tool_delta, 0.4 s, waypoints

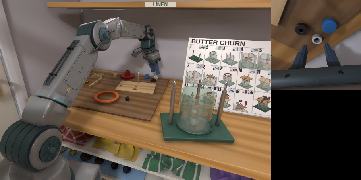R 113 331 982, 30 94 15, -46 0 89, 37. Base. Camera 390, 0 42 91, 100 0 0

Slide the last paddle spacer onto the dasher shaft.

R511504531500500498500 B500500500
